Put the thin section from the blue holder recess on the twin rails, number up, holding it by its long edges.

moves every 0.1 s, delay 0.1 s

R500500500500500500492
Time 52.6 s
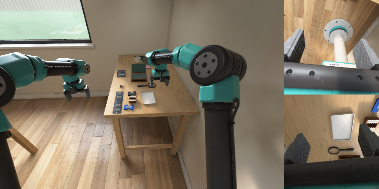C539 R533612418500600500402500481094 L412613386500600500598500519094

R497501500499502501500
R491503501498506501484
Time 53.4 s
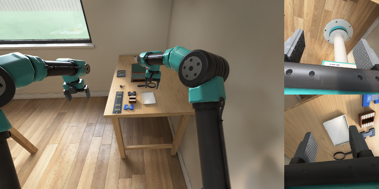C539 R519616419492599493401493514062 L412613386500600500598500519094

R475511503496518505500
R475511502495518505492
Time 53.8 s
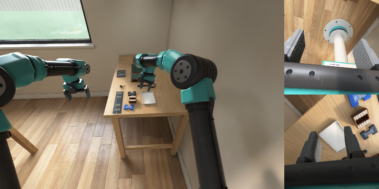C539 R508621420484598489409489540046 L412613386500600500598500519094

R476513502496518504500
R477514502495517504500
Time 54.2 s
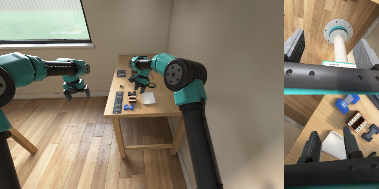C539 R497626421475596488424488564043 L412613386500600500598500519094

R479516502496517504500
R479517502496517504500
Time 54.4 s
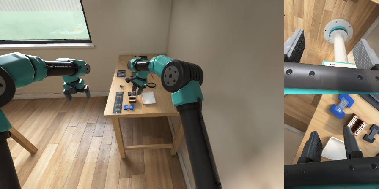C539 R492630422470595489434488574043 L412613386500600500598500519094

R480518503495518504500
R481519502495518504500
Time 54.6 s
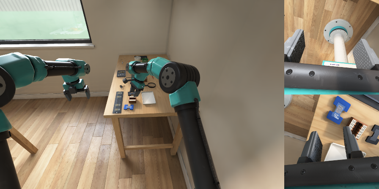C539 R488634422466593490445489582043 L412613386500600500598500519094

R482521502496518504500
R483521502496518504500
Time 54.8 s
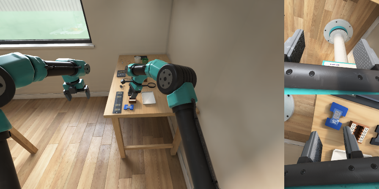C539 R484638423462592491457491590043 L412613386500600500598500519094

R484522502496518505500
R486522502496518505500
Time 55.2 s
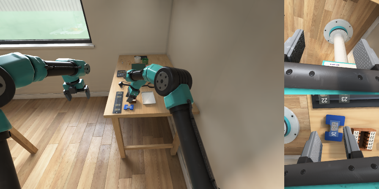C539 R477648424454589497483495598043 L412613386500600500598500519094

R492521502496515504500
R494516502497512503500
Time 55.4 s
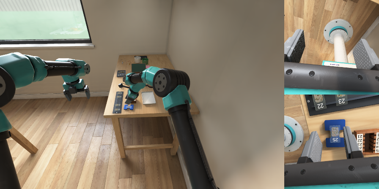C539 R475653424452588500497498600043 L412613386500600500598500519094

R497510501498507501500
R499505500500503500500
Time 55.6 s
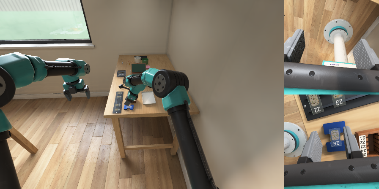C539 R474656424450587502504500600043 L412613386500600500598500519094

hold
hold
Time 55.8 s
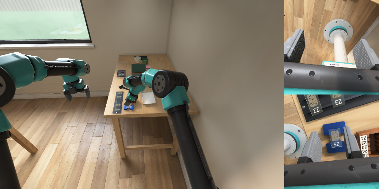C539 R474657424450587503506500600043 L412613386500600500598500519094

R500501500
R501508501
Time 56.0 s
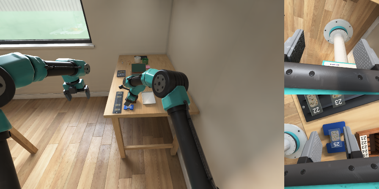C539 R474657424450587503506500600043 L412613386500600500598500519094

R502517502
R502520502
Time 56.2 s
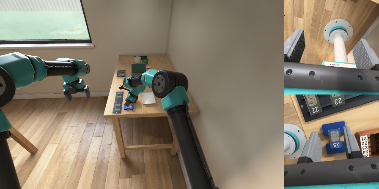C539 R474659425450587503506500600043 L412613386500600500598500519094

R500518501
R500514501
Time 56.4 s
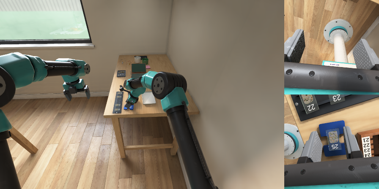C539 R474663425450587503506500600043 L412613386500600500598500519094

R500508501
R500504500
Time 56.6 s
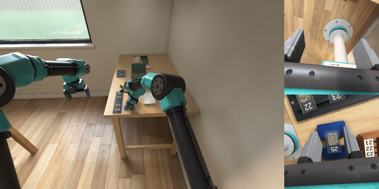C539 R474666425450587503506500600043 L412613386500600500598500519094

hold
R500501500
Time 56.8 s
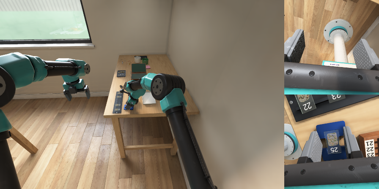C539 R474667425450587503506500600043 L412613386500600500598500519094

R500501500500499500481
hold
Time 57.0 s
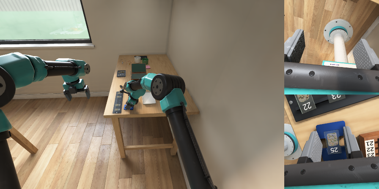C539 R474667425450587503505500600043 L412613386500600500598500519094

hold
hold
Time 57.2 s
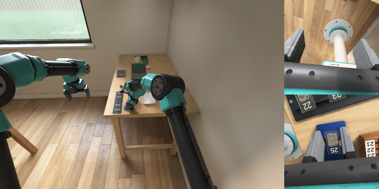C539 R474667425450587503505500600027 L412613386500600500598500519094

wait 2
R500497500
R500493500
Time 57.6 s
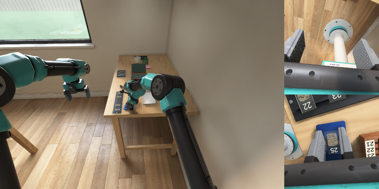C539 R474667425450587503505500600027 L412613386500600500598500519094

R498486502
R493479505500498500500
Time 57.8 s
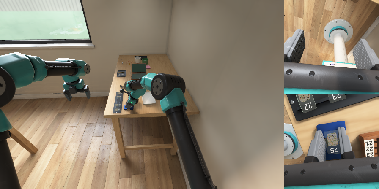C539 R474666425450587503505500600027 L412613386500600500598500519094

R482474514500497500500
R471476522499496500500
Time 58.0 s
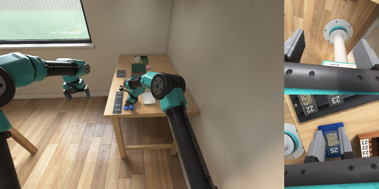C539 R473661426450587502504500600027 L412613386500600500598500519094

R465485526499496500500
R464495528500496501500
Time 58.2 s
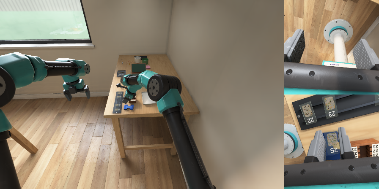C539 R467656431450587500501500600027 L412613386500600500598500519094

R468504525501497501500
R475510520501497500500
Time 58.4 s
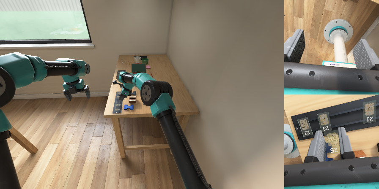C539 R459654437450587498498501600027 L412613386500600500598500519094

R480513515500498500500
R487515509500498500500
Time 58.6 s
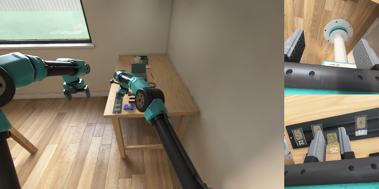C539 R454656441450587498495500600027 L412613386500600500598500519094

R494513504
R498507501
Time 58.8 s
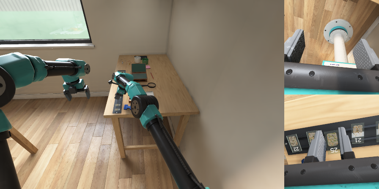C539 R451659443451587497494500600027 L412613386500600500598500519094

hold
hold
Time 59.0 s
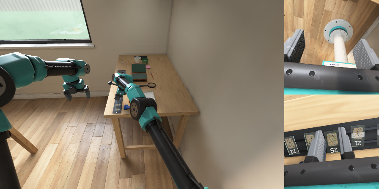C539 R450661443451587497494500600027 L412613386500600500598500519094

R501506500
R501512500
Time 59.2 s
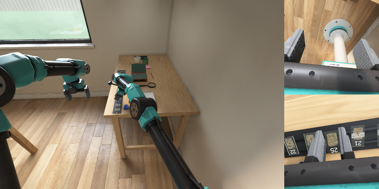C539 R450661443450587497494500600027 L412613386500600500598500519094

R501513500
R500510500
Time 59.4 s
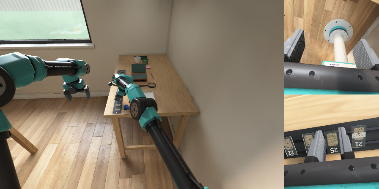C539 R450663443450587497494500600027 L412613386500600500598500519094

R500507500
R500505500
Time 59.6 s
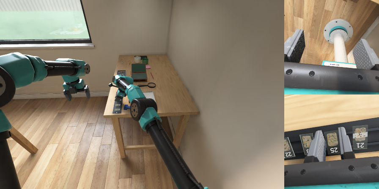C539 R451666443450587497494500600027 L412613386500600500598500519094

R500503500
R500502500
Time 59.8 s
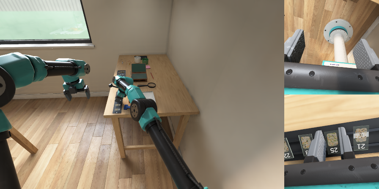C539 R450667443450587497494500600027 L412613386500600500598500519094

hold
hold
R500501500500500500511
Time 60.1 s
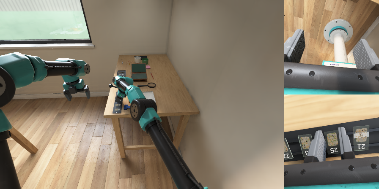C539 R450667443450587497494500600027 L412613386500600500598500519094

hold
hold
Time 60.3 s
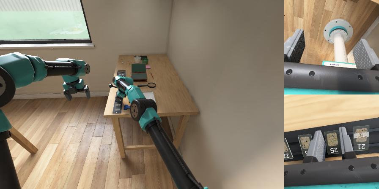C539 R450667443450587497494500600033 L412613386500600500598500519094

hold
R500496500
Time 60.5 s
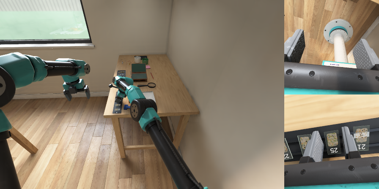C539 R450667443450587497494500600038 L412613386500600500598500519094

R500490500
R502479499
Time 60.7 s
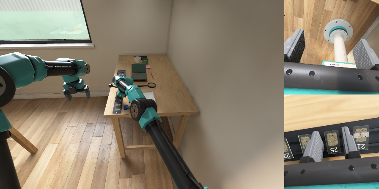C539 R451666443450587497494500600038 L412613386500600500598500519094

R504468498
R508458496
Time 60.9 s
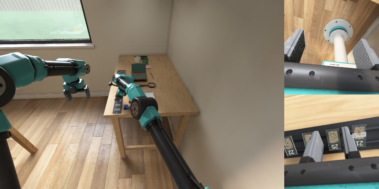C539 R451661443450587497494500600038 L412613386500600500598500519094

R513455492
R517458491
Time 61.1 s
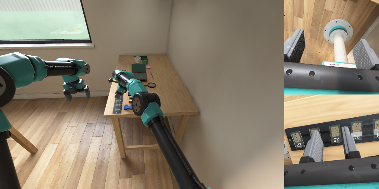C539 R453651442450587497494500600038 L412613386500600500598500519094

R516469491
R512482493
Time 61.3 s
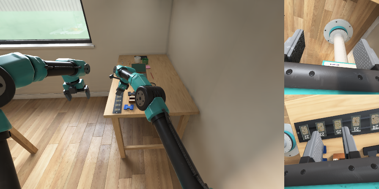C539 R457643440450587497494500600038 L412613386500600500598500519094

hold
R501499500
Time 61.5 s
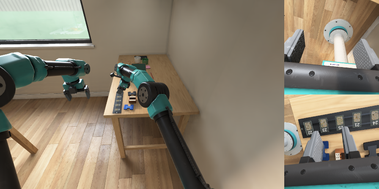C539 R459640439450587497494500600038 L412613386500600500598500519094

hold
hold
